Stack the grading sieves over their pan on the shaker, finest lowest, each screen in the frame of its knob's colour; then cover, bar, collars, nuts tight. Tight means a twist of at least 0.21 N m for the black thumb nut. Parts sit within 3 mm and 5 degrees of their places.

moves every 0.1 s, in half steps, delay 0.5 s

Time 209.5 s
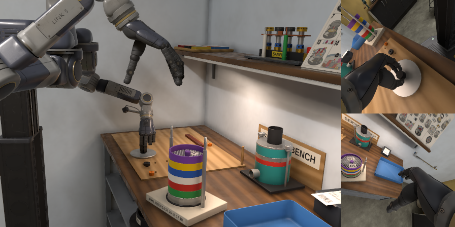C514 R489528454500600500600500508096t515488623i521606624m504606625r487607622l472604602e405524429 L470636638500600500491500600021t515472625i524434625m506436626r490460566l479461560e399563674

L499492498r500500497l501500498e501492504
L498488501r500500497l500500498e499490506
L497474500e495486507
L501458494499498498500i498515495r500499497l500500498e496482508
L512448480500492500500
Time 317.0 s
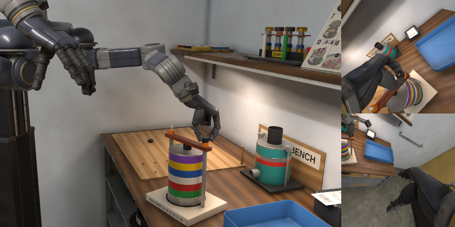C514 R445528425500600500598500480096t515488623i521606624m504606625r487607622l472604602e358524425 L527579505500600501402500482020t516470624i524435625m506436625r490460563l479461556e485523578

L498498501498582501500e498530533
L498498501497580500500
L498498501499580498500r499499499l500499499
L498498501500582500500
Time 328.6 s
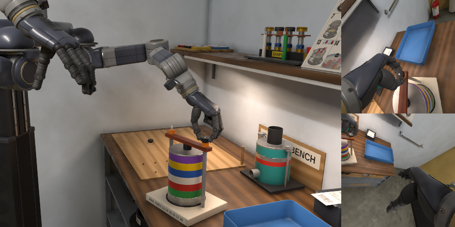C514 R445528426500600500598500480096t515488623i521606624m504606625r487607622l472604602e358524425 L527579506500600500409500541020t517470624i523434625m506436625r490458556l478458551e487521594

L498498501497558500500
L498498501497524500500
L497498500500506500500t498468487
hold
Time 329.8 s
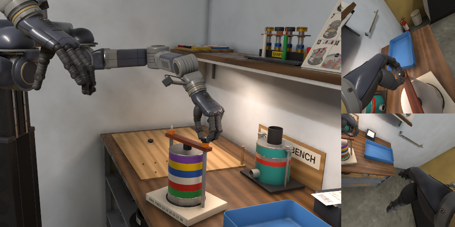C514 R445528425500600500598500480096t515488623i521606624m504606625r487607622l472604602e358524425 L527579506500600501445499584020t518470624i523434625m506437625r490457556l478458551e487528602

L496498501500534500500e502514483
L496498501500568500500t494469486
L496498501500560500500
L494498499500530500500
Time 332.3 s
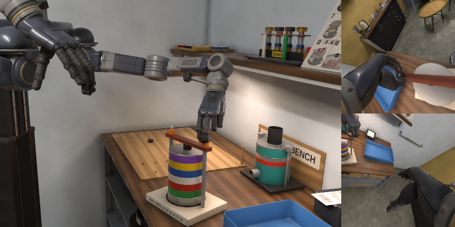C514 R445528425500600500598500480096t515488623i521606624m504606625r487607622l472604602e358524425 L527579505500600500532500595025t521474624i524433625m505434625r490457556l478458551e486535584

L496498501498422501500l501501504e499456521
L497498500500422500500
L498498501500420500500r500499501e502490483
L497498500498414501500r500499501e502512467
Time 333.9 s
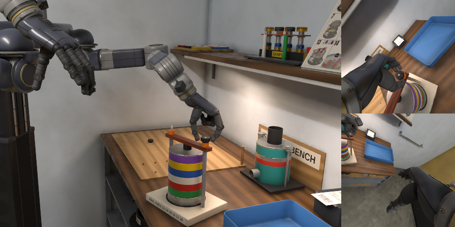C514 R445528425500600500598500480096t515488623i521606624m504606625r487607622l472604602e358524425 L527579505500600500400500498032t516477624i524430625m506430625r490460566l479461560e486524583

hold
hold
hold
Lt499496500i499503500m500504500
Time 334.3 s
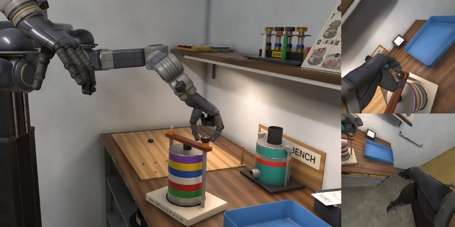C514 R445528425500600500598500480096t515488623i521606624m504606625r487607622l472604602e358524425 L527579505500600500400500498032t516477624i524430625m506430625r490460566l479461560e486524583

L498498501500498500500
Lt500496500i500503500m500504500
Lt500496500i500503500m500499500
hold
L498498504500506500500t500501500i500503500
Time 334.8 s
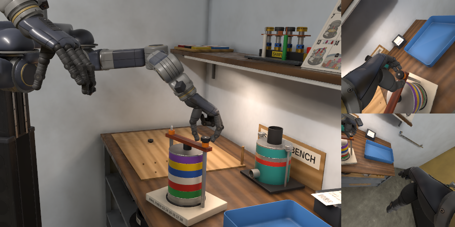C514 R445528425500600500598500480096t515488623i521606624m504606625r487607622l472604602e358524425 L527579505500600500400500498032t516477624i524430625m506430625r490460566l479461560e486525583

L498498504500530500500t500495499i500501500m500503500
L498500504499550498500t501486496i499505498m500508498r500500497l500500498
L498498504499538498500t501482495i499507498m500509497l501500497
L499498506t501481494i499509498m500508497r500500497
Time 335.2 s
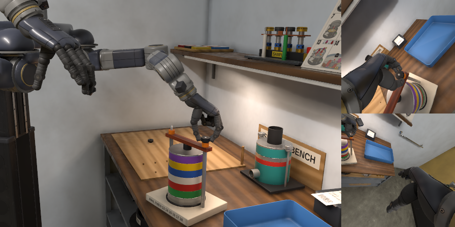C514 R445528425500600500598500480096t515488623i521606624m504606625r487607622l472604602e358524425 L527579505500600500400500497025t515473624i524434625m506432625r490460566l479461560e486525583

Lt499478492i498511497m500510496r500500497l501499497
Lt499475491i498512496m500511496r500500497
L500498503500506500500t499471488i498514495m499513494r500500497l500500498
L500498503500538500500t500469487i498515495m499514494r500500497l500500498e502502527
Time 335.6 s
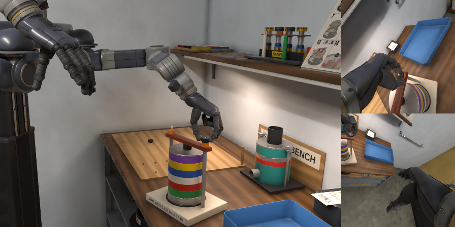C514 R445528425500600500598500480096t515488623i521606624m504606625r487607622l472604602e358524425 L527579505500600500403500523021t517470624i524435625m506434625r490460564l479461558e487526590

L501498504500566500500t499469487l500500498
L501498504497550500500r500499498l500499498
Lt493470486i498516494m501511495r500499498l500499498
L497498500500504500500
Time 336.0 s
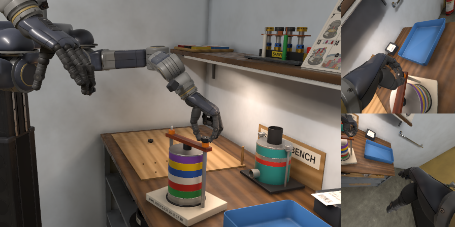C514 R445528425500600500598500480096t515488623i521606624m504606625r487607622l472604602e358524425 L527579505500600501403500525019t518470624i524436625m506435624r490460560l479460555e487526591

Lt489470487r500499499l500499499
Lt496478492i499513496m500508497
Lt496492498i500504499m500503499
Lt500501500i500499500m500499500r500501501l500501501
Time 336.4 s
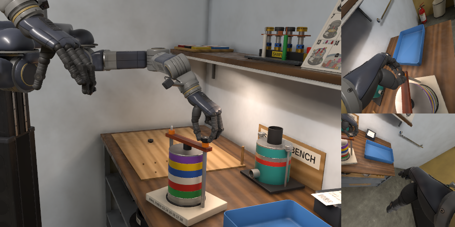C514 R445528426500600500598500480096t515488623i521606624m504606625r487607622l472604602e358524425 L527579506500600500416500554018t524469624i523435625m505437624r490460558l479460552e487528598

Lt500502500i500498500m500497500
L496496501t499502500i500497500m500496500
L497482503t499503500i500496500m500496500
L497466503t495510500i500492500m501489500r500500502l501501502
L498458504t493510501m501491501r500499505l501502503e499474496
L498462504t493507500r500500505l501501505
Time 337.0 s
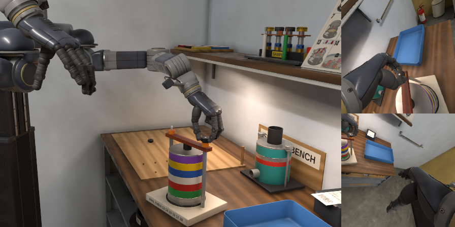C514 R445528425500600500598500480096t515488623i521606624m504606625r487607622l472604602e358524425 L527579506500600500416500554020t525471624i523434625m505437624r490459557l478459552e487528598

L498476504t495503500i501498500r500501503
Lr499500502l500500502
L500498503r500500502l500500502
Lr500500502
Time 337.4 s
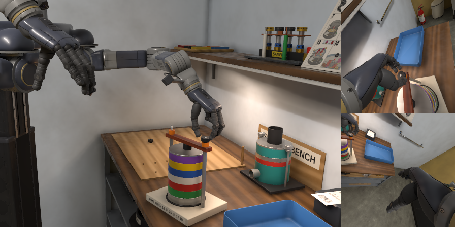C514 R445528425500600500598500480096t515488623i521606624m504606625r487607622l472604602e358524425 L527575505500600500416500555031t523475624i523428625m505430624r491460558l478460553e487527597

Lt499500500r500500502
L497498503
hold
hold
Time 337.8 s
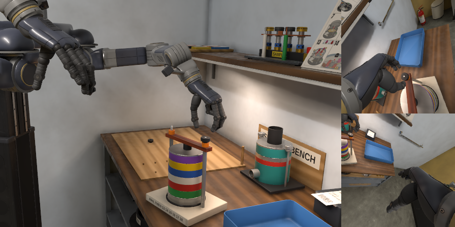C514 R445528425500600500598500480096t515488623i521606624m504606625r487607622l472604602e358524425 L527570505500600500416500555043t516482624i524424625m506424625r490460563l479461558e487523597

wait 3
L498498504
hold
hold
L500498503
hold
B498499504
B491495516
B483490533
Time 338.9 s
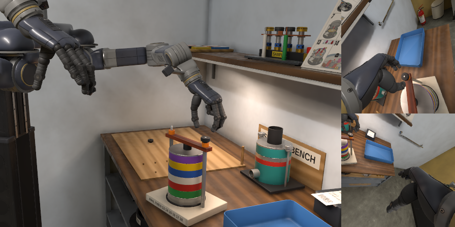C514 R445528425500600500598500480096t515488623i521606624m504606625r487607622l472604602e358524425 L527570506500600500416500555044t515483624i524424625m506424625r490460566l479461559e487523598

B475485548
B469482558
B466480564
B466480565
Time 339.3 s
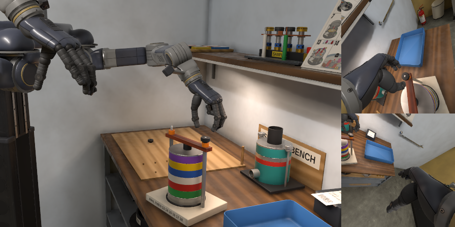C514 R446528426500600500598500482096t515488623i521606624m504606625r487607622l472604602e359524424 L527570508500600500415500553044t515483624i524424625m506424625r490460566l479461559e484523599

B469481561
B474484551
B481489538
B489494521
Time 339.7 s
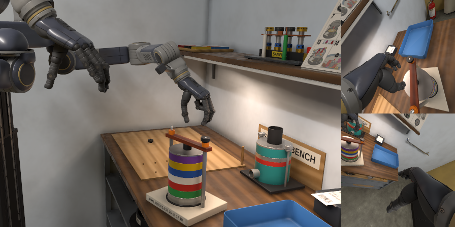C514 R451528433500600500600500499096t515488623i521606624m504606625r487607622l472604602e366525417 L517570528500600500407500538044t515483624i524424625m506424625r490460566l479461559e460523610

hold
hold
hold
hold
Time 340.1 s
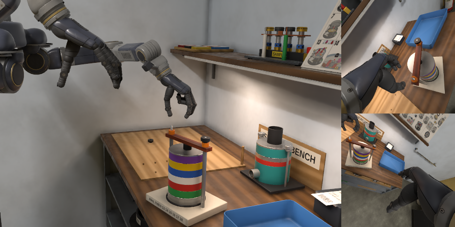C514 R456528440500600500599500515096t515488623i521606624m504606625r487607622l472604602e375524411 L505570544500600500403500523044t515483624i524424625m506424625r490460566l479461559e436524617

hold
hold
hold
hold
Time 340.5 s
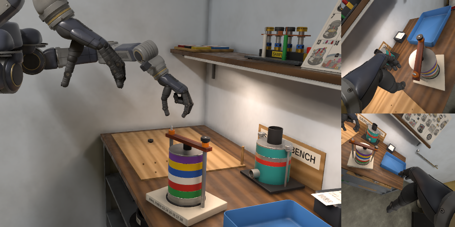C514 R456528441500600500599500516096t515488623i521606624m504606625r487607622l472604602e376524410 L505570546500600500402500521044t515483624i524424625m506424625r490460566l479461559e434524617

hold
L493510526500498500500t500501500m500499500
R496498501 L487520550500496500500
L480530573500492500500
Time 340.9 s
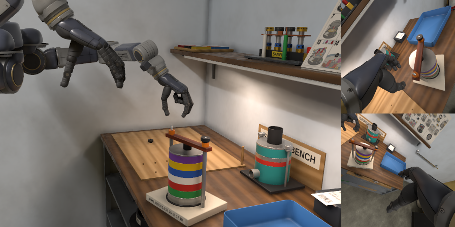C514 R456528441500600500599500516096t515488623i521606624m504606625r487607622l472604602e375524410 L505570545500600500402500521044t515483624i524424625m506424625r490460566l479461559e435523617

L478536590500490500500e464516566
L479540597500492500500e456518570
L479542597500492500500e456518562
L479542595500490500500e451520561
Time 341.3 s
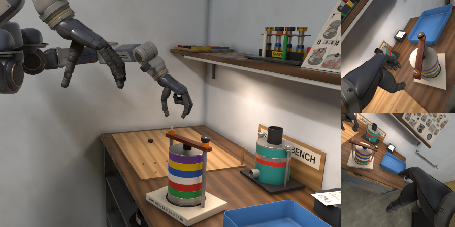C514 R456528441500600500599500516096t515488623i521606624m504606625r487607622l472604602e375524410 L504572549500600501402500520044t515483624i524424625m506424625r490460566l479461559e434524619

L479542595500490500500e448524556
L478540596500490500500e445522553
R497498503 L479540597500492500500e446524544
L479542597500492500500e442526543
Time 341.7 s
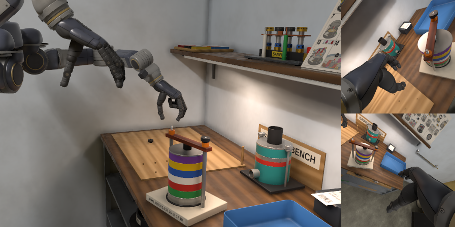C514 R456528441500600500599500516096t515488623i521606624m504606625r487607622l472604602e375524410 L500580568500600500401500514045t515483624i524424625m506423625r490460566l479461559e426528633

L478542596500490500500e442524537
L478542596500490500500e446522532
L481540596500490500500e449518526
L479542595500490500500e451518522
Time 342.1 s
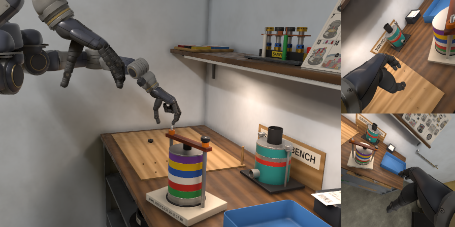C514 R456528441500600500599500516096t515488623i521606624m504606625r487607622l472604602e375525410 L496590589500600500400500506045t515483624i524424625m506423625r490460566l479461559e414532645

L479540595500492500500
L478540596500492500500
L478542596500490500500e458520512
L479542595500490500500e465516508
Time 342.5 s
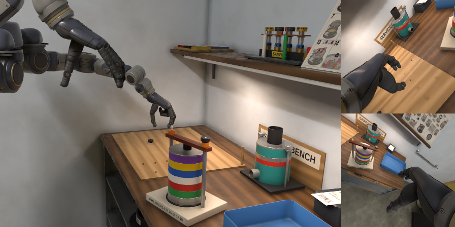C514 R456528441500600500599500516096t515488623i521606624m504606625r487607622l472604602e375524410 L491599611500600500400500499045t515483624i524424625m506423625r490460566l479461559e401538654

L479542595500490500500e468518505
L479542595502490499500e471520503
L479540595502490499500
L479540595500490500500
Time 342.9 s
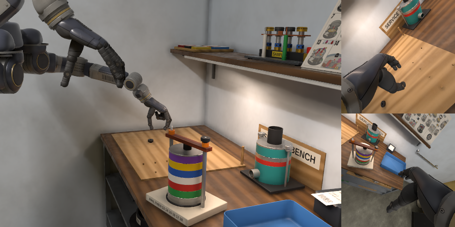C514 R456528441500600500599500516096t515488623i521606624m504606625r487607622l472604602e375524410 L486610634500600500400500492045t515483624i524424625m506423625r490460566l479461559e387543659

L479540595500490500500
L479540595500492500500e495524494
L481538591502492499500
L484530572503492500500
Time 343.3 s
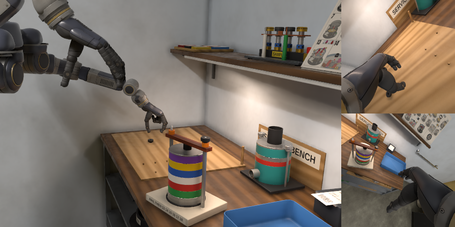C514 R456528441500600500599500516096t515488623i521606624m504606625r487607622l472604602e375524410 L483618653500600500401500485045t515483624i524424625m506423625r490460566l479461559e382546660

L488522549
L493510524500498500500
hold
hold
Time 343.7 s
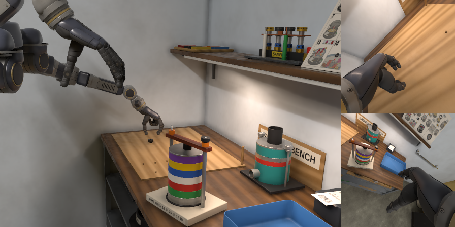C514 R456528441500600500599500516096t515488623i521606624m504606625r487607622l472604602e375525410 L478627674500600500402500478045t515483624i524424625m506423625r490460566l479461559e378552659

L499498498
hold
hold
hold
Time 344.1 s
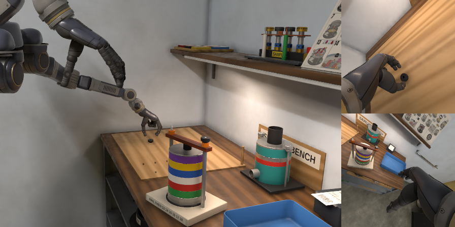C514 R456528441500600500599500516096t515488623i521606624m504606625r487607622l472604602e375524410 L476631683500600500403500475045t515483624i524424625m506423625r490460566l479461559e379557657

hold
L499498498
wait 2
L496514501t500497500i500501500m500501500
L494530502t501490499i499504500m500504499r500499499l500499499
L494536502t500496500i500501500m500502500r500499500l500499500
L496532501t501490499i499505500m500505499r500500498l500500499
L497520500t499504501i500499501m500499501r500500501l500500501
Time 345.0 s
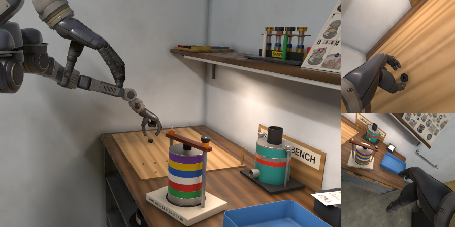C514 R456528441500600500599500516096t515488623i521606624m504606625r487607622l472604602e375524410 L476631683500600500403500475045t515483624i524424625m506423625r490460566l479461559e380557657

hold
Li501498500
Lt500503500
hold
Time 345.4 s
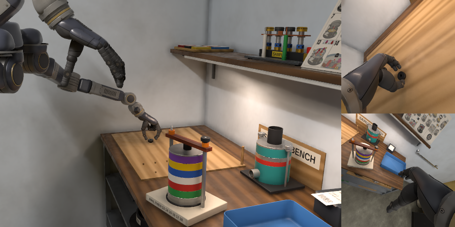C514 R456528441500600500599500516096t515488623i521606624m504606625r487607622l472604602e375524410 L476639684500600500403500475035t516476624i523427625m506426625r490459565l478461559e381561655

hold
hold
L498498501t500495500i500504500m500505500
Lt500487500i500512500m500513500
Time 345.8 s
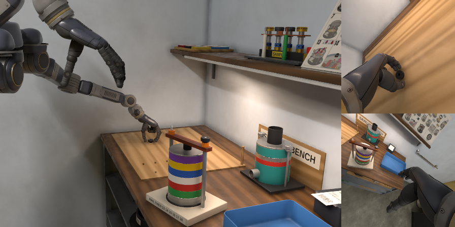C514 R456528441500600500599500516096t515488623i521606624m504606625r487607622l472604602e375524410 L476639684500600500403500475041t515481625i524426625m506425626r490459566l478461559e381562655

Li500512500m500513500
Lt500495499i499503499m500503499
Lt502484495i498506497m500505496r500500498l501500498
Lt503472489i498512496m500511494r500500497
Lt504468486i498516494m499515493l501500497
Lt503470487i498517494r500500497
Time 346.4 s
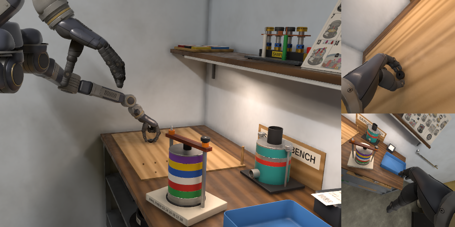C514 R456528441500600500599500516096t515488623i521606624m504606625r487607622l472604602e375524410 L476639684500600500403500475025t515474625i524433626m506433626r490459566l478461559e381562655

Lt503470488i497519494m499516494r500500497l500500498
L497496500r500500497l500500498
L498492501t503470487r500500497l500499498
L498488501e499488506
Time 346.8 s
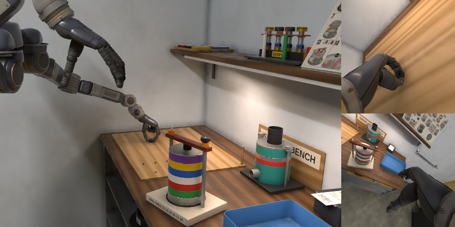C514 R456528441500600500599500516096t515488623i521606624m504606625r487607622l472604602e375524410 L476639684500600500403500475020t515470623i524434625m506435625r490459564l479461558e381562655

L499476498i498518494m500514494r500499497l500499498e498480510
L499462496
L501456479500502500500t503471488i498517494l500499498
L504458458500504500500r499499499l500499498
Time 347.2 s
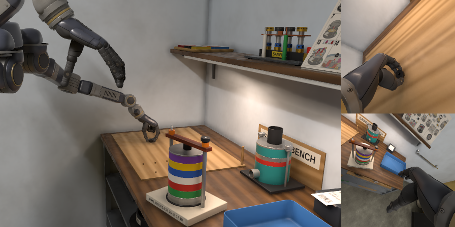C514 R456528441500600500599500516096t515488623i521606624m504606625r487607622l472604602e375524410 L476639684500600500403500475020t515470624i524434625m505436625r490460560l479460555e381562655

L509458433500508500500
L513456415500510500500e496466511
L512456405500508500500t504472489m501513494r500499499e503462510
L514456403500506500500e511468507
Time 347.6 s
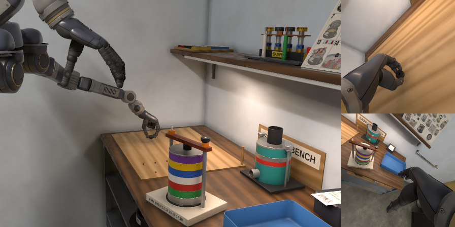C514 R456528441500600500599500516096t515488623i521606624m504606625r487607622l472604602e375524410 L476633683500600500403500475019t514470624i525434625m505436625r490459557l479459553e380558657

L515456405500506500500e518474503
L513456406500506500500e521478501
L513456406497504500500e527478498
L513456406497504500500
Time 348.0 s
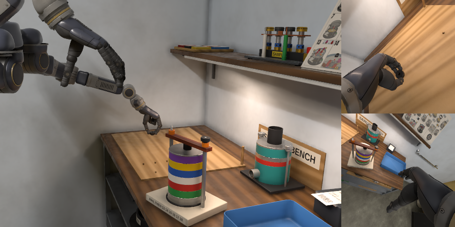C514 R456528441500600500599500516096t515488623i521606624m504606625r487607622l472604602e375524410 L479624667500600501402500481019t514470624i525435625m505436625r490458557l478458551e378552659

L513456406
L513456406
L513458406t504473489i496515495e554480484
L515456408e559476480
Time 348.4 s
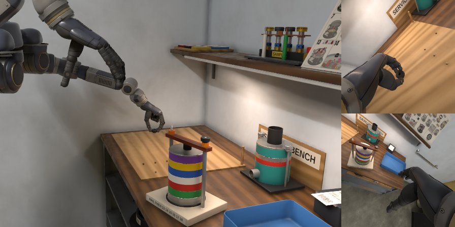C514 R456528441500600500599500516096t515488623i521606624m504606625r487607622l472604602e375524410 L482614646500600501401500485020t514470624i525435625m507435625r490457556l478458551e381545660

L513456406500498500500e562478475
L513456406t504471488i498517494
L512458407500496500500
L512456407500494500500e568482457
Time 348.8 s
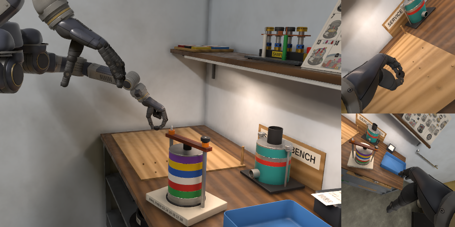C514 R456528441500600500599500516096t515488623i521606624m504606625r487607622l472604602e375524410 L486605625500600500401500486020t514470624i525435625m507435625r490457556l478458551e388542659

L513456406500494500500e569476451
L515456408500494500500e568478444
L512458407500492500500e566476438
L512458407500490500500e562472431
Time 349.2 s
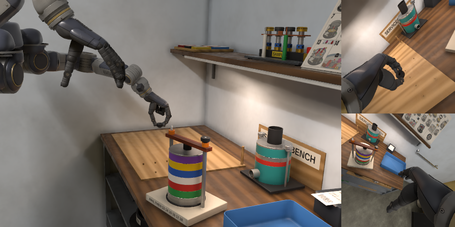C514 R456528441500600500599500516096t515488623i521606624m504606625r487607622l472604602e375524410 L489595604500600500401500485020t515470624i524435625m507435625r490457556l478458551e402537654

L512456407500490500500
L513456409500490500500
L513456409500488500500e550478410
L512458407499486498500e543474405
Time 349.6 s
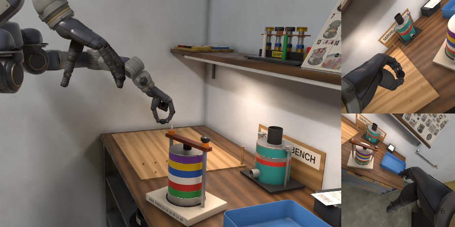C514 R456528441500600500599500516096t515488623i521606624m504606625r487607622l472604602e375524410 L493586584500600501402500480020t515470624i524435625m507435625r490457556l478458551e417533643

L512460407499486498500e537480400
L513466412500486500500e527480400
L510478430500488500500
L505490449499490498500
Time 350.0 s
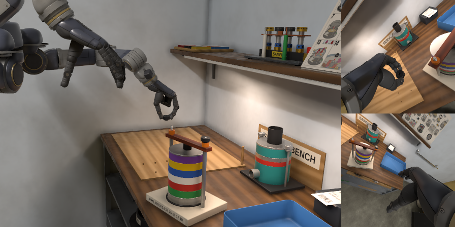C514 R456528441500600500599500516096t515488623i521606624m504606625r487607622l472604602e375524410 L496576563500600501404500472020t515470624i524435625m507435625r490457556l478458551e430528627

L501496476
hold
L498500504
hold
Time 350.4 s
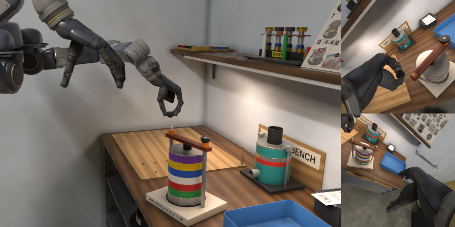C514 R456528441500600500599500516096t515488623i521606624m504606625r487607622l472604602e375525410 L500568541500600500408500461020t515470624i524435625m507435625r490457556l478458551e439522601

hold
hold
hold
hold
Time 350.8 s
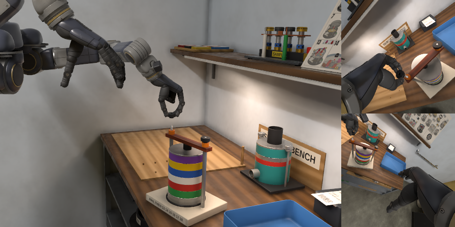C514 R456528441500600500599500516096t515488623i521606624m504606625r487607622l472604602e375524410 L501568537500600500409500458020t515470624i524435625m507435625r490457556l478458551e440522597

L497498505
hold
L495498504
hold
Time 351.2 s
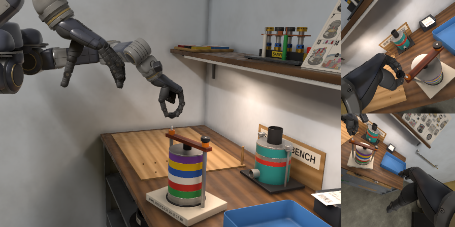C514 R456528441500600500599500516096t515488623i521606624m504606625r487607622l472604602e375524410 L501568537500600500409500459020t515470624i524435625m507435625r490457556l478458551e440522597

hold
hold
hold
hold
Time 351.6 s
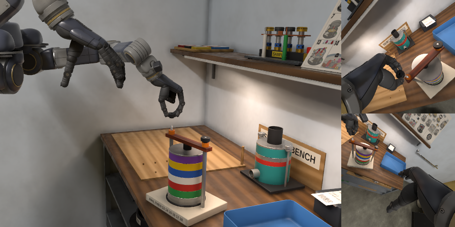C514 R456528441500600500599500516096t515488623i521606624m504606625r487607622l472604602e375524410 L501568538500600500409500459020t515470624i524435625m507435625r490457556l478458551e440522597

L497510500
L497522497
L497526497
L499526498
L498518501
L498508504
L498504507
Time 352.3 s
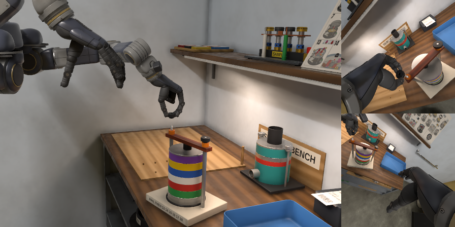C514 R456528441500600500599500516096t515488623i521606624m504606625r487607622l472604602e375524410 L500569537500600500409500459020t515470624i524435625m507435625r490457556l478458551e440523597

L498504507
L498506504
L497506503
L496510501
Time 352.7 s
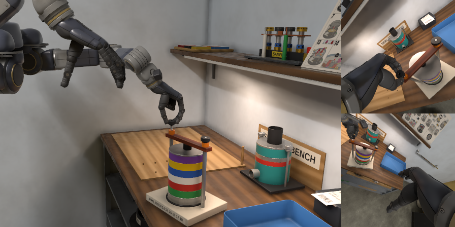C514 R456528441500600500599500516096t515488623i521606624m504606625r487607622l472604602e375524410 L501574537500600500409500459020t515470624i524435625m507435625r490457556l478458551e440526597

L498514501
L498508501
L497502503
L497502503501500502500
